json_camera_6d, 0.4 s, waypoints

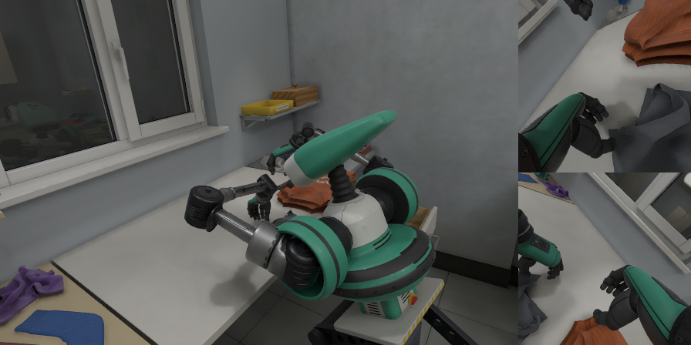R 88 -1 1375, -4 93 37, -97 -12 19, 39, tips 15 20 124, 21 74 126, 4 75 125, -12 75 122, -27 77 109. L 19 191 1296, 7 93 35, 37 30 -88, 40, tips 14 -19 124, 21 -74 125, 4 -74 125, -13 -75 122, -28 -77 109. Base. Camera 1442, -9 -93 -35
{"right": {"position": [0.088, -0.001, 1.375], "rotation": [-0.223, 0.355, -0.908, -0.974, -0.115, 0.194], "gripper": 0.039, "thumb": [0.015, 0.020, 0.124], "index": [0.021, 0.074, 0.126], "middle": [0.004, 0.075, 0.125], "ring": [-0.012, 0.075, 0.122], "little": [-0.027, 0.077, 0.109]}, "left": {"position": [0.019, 0.191, 1.296], "rotation": [0.927, -0.196, 0.321, 0.369, 0.305, -0.878], "gripper": 0.040, "thumb": [0.014, -0.019, 0.124], "index": [0.021, -0.074, 0.125], "middle": [0.004, -0.074, 0.125], "ring": [-0.013, -0.075, 0.122], "little": [-0.028, -0.077, 0.109]}, "base": [0.000, 0.000, 0.000]}

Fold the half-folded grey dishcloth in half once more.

{"right": {"position": [0.087, -0.001, 1.375], "rotation": [-0.221, 0.355, -0.908, -0.975, -0.114, 0.193], "gripper": 0.039, "thumb": [0.015, 0.020, 0.124], "index": [0.021, 0.074, 0.126], "middle": [0.004, 0.074, 0.125], "ring": [-0.012, 0.075, 0.122], "little": [-0.027, 0.076, 0.109]}, "left": {"position": [0.023, 0.195, 1.298], "rotation": [0.927, -0.196, 0.320, 0.368, 0.305, -0.878], "gripper": 0.040, "thumb": [0.015, -0.019, 0.124], "index": [0.021, -0.074, 0.125], "middle": [0.004, -0.074, 0.125], "ring": [-0.013, -0.074, 0.122], "little": [-0.028, -0.077, 0.109]}, "base": [0.000, 0.000, 0.000]}
